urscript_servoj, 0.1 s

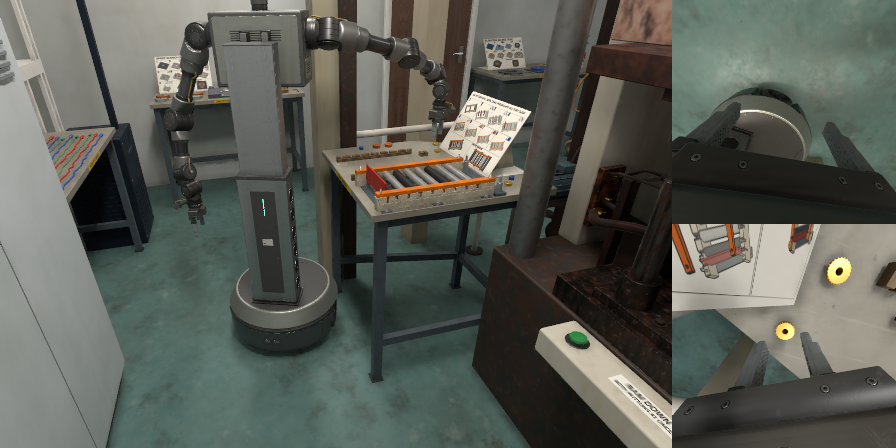R joints 65 61 -110 34 -54 26 21, 397 -748 925, 0 0 -100, -79 61 0, 44. L joints 1 29 -122 45 15 -18 -146, -20 385 562, 0 0 -100, 98 17 0, 110. Torso joints 925. Base. Camera -1714 -506 1549, 87 11 -48, 12 -99 -2
servoj([1.1379, 1.0671, -1.9269, 0.5862, -0.9379, 0.4540, 0.3699]) # right
rq_move(153) # right
servoj([0.0217, 0.5065, -2.1346, 0.7770, 0.2558, -0.3135, -2.5450]) # left
rq_move(0) # left
set_torso([0.925])
set_base([0.000, 0.000, 0.0000])

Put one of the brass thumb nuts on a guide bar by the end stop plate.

servoj([1.1225, 1.0568, -1.9270, 0.5711, -0.9254, 0.4619, 0.3724]) # right
servoj([0.0228, 0.5074, -2.1347, 0.7799, 0.2550, -0.3150, -2.5454]) # left
set_base([0.000, 0.000, 0.0003])
